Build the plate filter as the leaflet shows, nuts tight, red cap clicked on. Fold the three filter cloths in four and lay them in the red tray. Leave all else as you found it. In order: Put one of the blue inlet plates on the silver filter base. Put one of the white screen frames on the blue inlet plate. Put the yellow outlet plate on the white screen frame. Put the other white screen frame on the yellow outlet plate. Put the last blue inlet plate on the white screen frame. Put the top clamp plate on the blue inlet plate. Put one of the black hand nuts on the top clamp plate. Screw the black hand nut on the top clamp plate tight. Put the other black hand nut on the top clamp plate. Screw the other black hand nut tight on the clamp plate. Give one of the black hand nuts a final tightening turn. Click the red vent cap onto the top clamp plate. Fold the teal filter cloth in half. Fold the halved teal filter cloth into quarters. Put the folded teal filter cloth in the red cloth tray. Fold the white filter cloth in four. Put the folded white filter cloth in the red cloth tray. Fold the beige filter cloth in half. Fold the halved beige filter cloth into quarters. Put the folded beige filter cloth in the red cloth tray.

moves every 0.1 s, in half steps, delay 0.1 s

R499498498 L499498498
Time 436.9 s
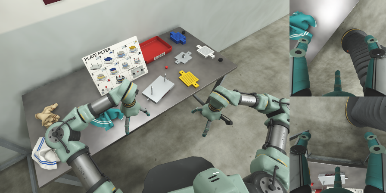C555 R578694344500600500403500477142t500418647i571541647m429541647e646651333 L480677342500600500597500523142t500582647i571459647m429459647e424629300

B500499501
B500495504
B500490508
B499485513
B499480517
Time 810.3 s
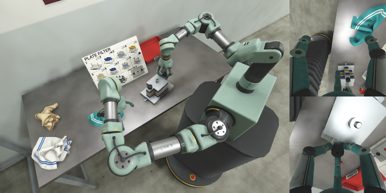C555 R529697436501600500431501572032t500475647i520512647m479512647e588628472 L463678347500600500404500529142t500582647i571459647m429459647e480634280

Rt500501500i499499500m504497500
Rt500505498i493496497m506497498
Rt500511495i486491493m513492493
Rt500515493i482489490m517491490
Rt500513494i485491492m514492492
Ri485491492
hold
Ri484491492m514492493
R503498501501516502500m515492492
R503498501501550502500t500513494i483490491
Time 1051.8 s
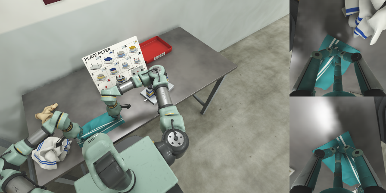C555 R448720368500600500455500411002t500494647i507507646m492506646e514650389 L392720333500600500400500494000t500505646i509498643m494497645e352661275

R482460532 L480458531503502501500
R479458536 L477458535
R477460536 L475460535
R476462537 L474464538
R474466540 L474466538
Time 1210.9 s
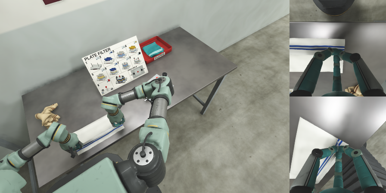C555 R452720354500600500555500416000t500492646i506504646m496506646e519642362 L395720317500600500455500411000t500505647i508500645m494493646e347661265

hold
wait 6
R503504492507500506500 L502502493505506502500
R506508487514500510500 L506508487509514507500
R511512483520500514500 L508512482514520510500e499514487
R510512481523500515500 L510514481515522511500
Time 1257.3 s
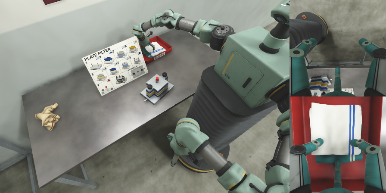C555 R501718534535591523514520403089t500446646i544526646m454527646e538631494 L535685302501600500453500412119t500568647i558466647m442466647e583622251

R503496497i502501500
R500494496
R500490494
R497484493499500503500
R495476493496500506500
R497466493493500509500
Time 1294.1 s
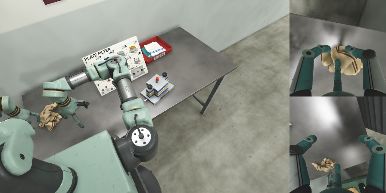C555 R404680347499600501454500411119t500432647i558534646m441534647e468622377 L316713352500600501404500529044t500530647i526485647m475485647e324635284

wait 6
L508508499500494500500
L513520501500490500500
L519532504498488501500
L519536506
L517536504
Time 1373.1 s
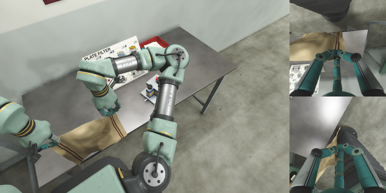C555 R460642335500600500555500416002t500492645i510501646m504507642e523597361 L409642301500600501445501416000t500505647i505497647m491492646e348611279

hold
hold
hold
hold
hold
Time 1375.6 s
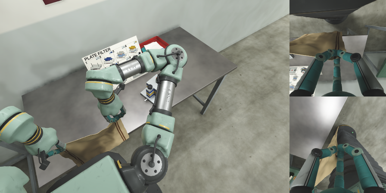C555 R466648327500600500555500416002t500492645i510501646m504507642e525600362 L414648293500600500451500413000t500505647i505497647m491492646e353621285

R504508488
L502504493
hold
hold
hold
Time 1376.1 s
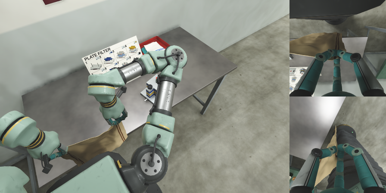C555 R467649326500600500555500416002t500492645i510501646m504507642e525601362 L414649291500600500452500412000t500505647i505497647m491492646e354623285

hold
hold
hold
hold
hold
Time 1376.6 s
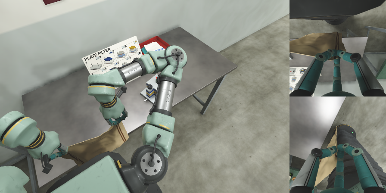C555 R467649326500600500555500416002t500492645i510501646m504507642e525601362 L415650291500600500452500412000t500505647i505497647m491492646e354623285

hold
hold
R499506498 L499506496
R498514501 L499518496
L497534497
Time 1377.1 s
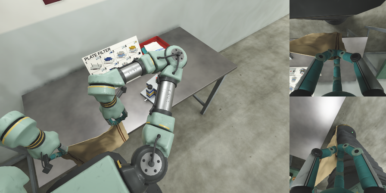C555 R467650326500600500555500416002t500492645i510501646m504507642e525601362 L415650291500600500452500412000t500505647i505497647m491492646e354624285

L497542497
L497536497
hold
hold
R500498496
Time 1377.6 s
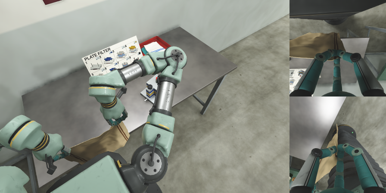C555 R467652326500600500555500416002t500492645i510501646m504507642e525602362 L414656292500600500452500412000t500505647i505497647m491492646e353629284

hold
hold
hold
hold
hold
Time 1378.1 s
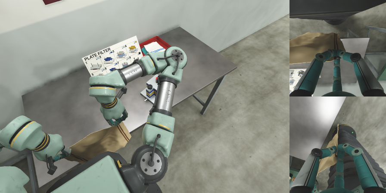C555 R467652326500600500555500416002t500492645i510501646m504507642e525602362 L414657292500600500452500412000t500505647i505497647m491492646e353629284

hold
hold
hold
hold
hold
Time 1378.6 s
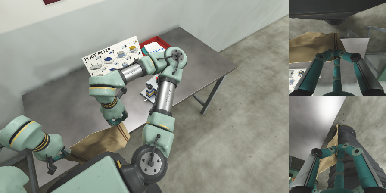C555 R467652326500600500555500416002t500492645i510501646m504507642e525602362 L414657292500600500452500412000t500505647i505497647m491492646e353629284

hold
hold
hold
hold
hold
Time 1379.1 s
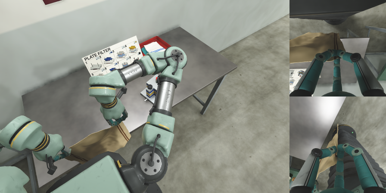C555 R467652326500600500555500416002t500492645i510501646m504507642e525602362 L414657292500600500452500412000t500505647i505497647m491492646e353629284

hold
hold
R499506498497500499500 L499500498
R497516499497500497500 L498502501
R495530504492500497500 L498506505
R494542507492500495500 L495514508
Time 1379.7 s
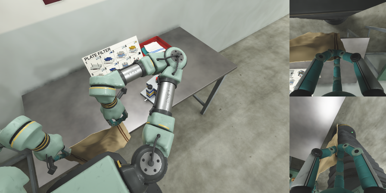C555 R467654326501600498555498416002t500492645i510501646m504507642e525604362 L414657292500600500452500412000t500505647i505497647m491492646e353630284

R491552510492500495500 L491524510
R490560512 L490536512
R488562513 L488552513
R487564516 L487562516
R487564516 L487568516502498499500
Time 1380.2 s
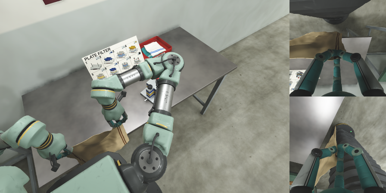C555 R465665329504600494555493417002t500492645i510501646m504507642e524611364 L412665295500600500452500412000t500505647i505497647m491492646e351635281

R487564518 L485568516
R486564518503500501500 L486568518
R486564518 L484566519500498500500
R486562518503500503500 L486564518
R484562521503500503500 L484562521500498500500
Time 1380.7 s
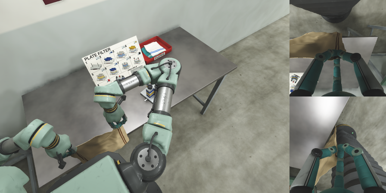C555 R462678334503600495555494417002t500492645i510501646m504507642e524619364 L409678299500600500453500412000t500505647i505497647m491492646e348644276

R483560523503500503500 L483560523
R481558524505500502500 L482560526502498499500
R478556527505500502500 L478558527
R477556530 L475556531501496502500
R475552535505500502500 L474552533
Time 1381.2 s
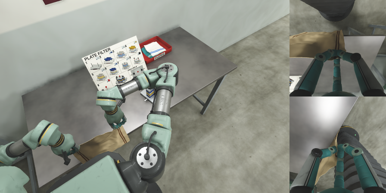C555 R459689338502600497555496416002t500492645i510501646m504507642e523625364 L406689304500600500454500411000t500505647i505497647m491492646e347650273

R474550538 L474550538
R473544540503500503500 L473544540502498499500
R470540544503500503500 L470540544
R468536546 L466536545
R467534547e472510504 L465534548
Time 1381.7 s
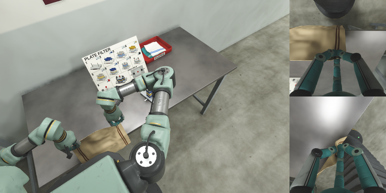C555 R453699347501600499555499416002t500492645i510501646m504507642e520630365 L401699312500600500455500411000t500505647i505497647m491492646e347655270

R465530550503500501500 L463530550
R464526552 L464528552
R462520553 L464522552
R464518552 L464520552
R462516553 L464516552
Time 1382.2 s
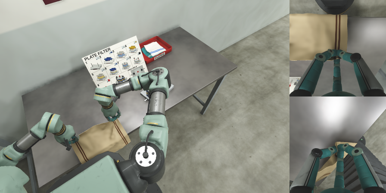C555 R446705358500600499555499417002t500492645i510501646m504507642e514632366 L393706324500600500455500411000t500505647i505497647m492492646e348657270

R463516555 L463514555
R463514555 L461512555
R461512555 L461512555e514482525
R461510555 L462510557e514478527
R461506555 L462508557
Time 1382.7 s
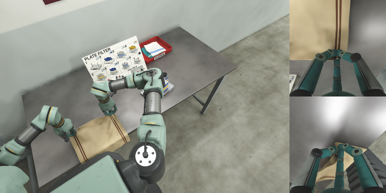C555 R439708368500600499555499417002t500492645i510501646m504507642e508633366 L387709334500600500455500411000t500505647i505497647m492492646e350656273

R462504557 L461506555
R462502557 L461504555
R462502557 L461500555e524472536
R462500557 L461500555e528470539
R461500555 L461500555
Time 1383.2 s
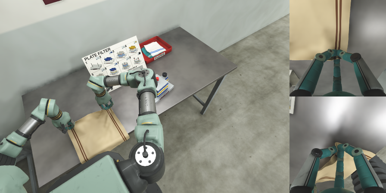C555 R431710381500600499555499416002t500492645i510501646m504507642e498634366 L378710347500600500455500411000t500505647i505497647m492492646e355650280

R461500555 L461500555
R461500555 L462500557
R463498555 L461498555
R465498550 L463498550
R470496544 L469498542
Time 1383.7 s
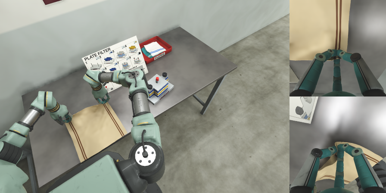C555 R424711392500600499555499417002t500492645i510501646m504507642e489634365 L371711357500600500455500411000t500505647i505497647m492492646e361647286

R476496533 L476496533
R483496523 L483496523
R490496512
R495496504503500501500
L499496496
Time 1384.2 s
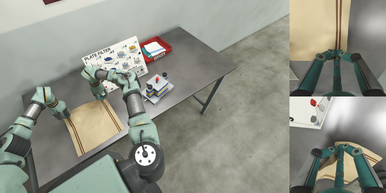C555 R420711398500600499555500417002t500492645i510501646m504507642e480634363 L367711364500600500455500411000t500505647i505497647m492492646e370643293

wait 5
L502496493
hold
hold
hold
hold
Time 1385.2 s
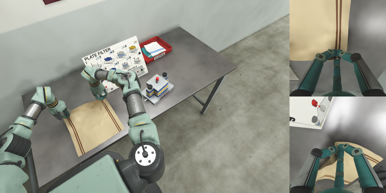C555 R420711398500600500555500417002t500492645i510501646m504507642e480635363 L367711364500600500455500411000t500505647i505497647m492492646e369643293

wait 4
R503492492 L504490488
R508486486 L508484482
R515478477 L513476473
R518472469 L518472468
R524468463499502498500 L521468460
R527468458 L525470454
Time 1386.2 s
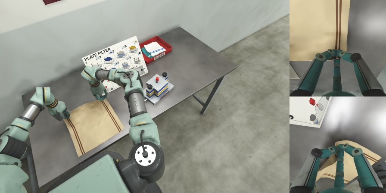C555 R421709396500600500555501417002t500492645i510501646m504507642e484633364 L369708361500600501455500411000t500505647i505497647m492492646e365643290

R530472454 L528472451497500499500
R530478450 L531478447
R534482449 L533482447
R535484446 L533486445
R535488446m525477470 L534488444
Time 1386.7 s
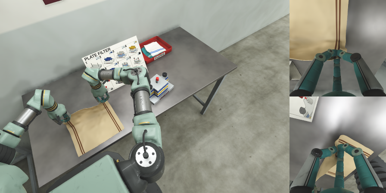C555 R427704387500600500555500416002t500492645i510501646m504507642e495629366 L375703352500600500455500411000t500505647i505497647m492492646e355644283

R534490444 L534490444
R534494444 L534494444
R533496445 L533498445500500500500
R533502445 L533502445
R533506447 L533506445
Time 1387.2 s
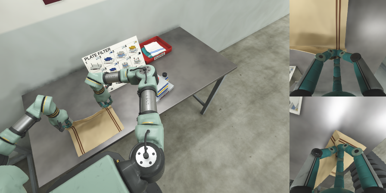C555 R433702378500600500555500416002t500492645i510501646m504507642e502629367 L381702343500600500455500411000t500505647i505497647m492492646e351645279

R533512445 L533512447
R533514447 L533516447
R531518447 L531518447
R532520449 L530520450
R531524452 L528524451
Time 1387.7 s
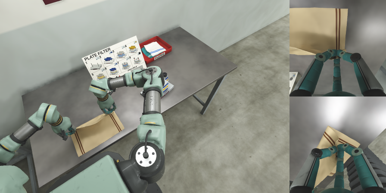C555 R440705367500600500554500416002t500492645i510501646m504507642e510631366 L388705332500600500455500411000t500505647i505497647m492492646e348650273

R529526453 L529528453
R528532455 L528532455
R526536456 L528536455
R525538458 L525538458
R524540461 L524540461
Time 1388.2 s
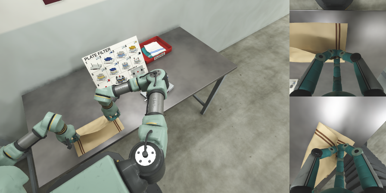C555 R446712358500600500554500416002t500492645i510501646m504507642e514636365 L393712323500600500455500411000t500505647i505497647m492492646e348656269

R521538466 L521538466
R518534469 L516534470
R513526478 L513526478
R508520482 L508520482
L507512489
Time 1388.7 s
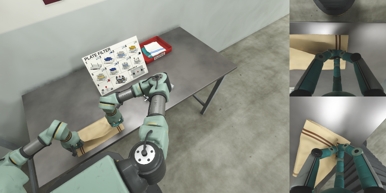C555 R450719353501600500554500416002t500492645i510501646m504507642e516640364 L397719318500600500455500411000t500505647i505497647m492492646e349662267

R502504493
R500500496
hold
hold
hold
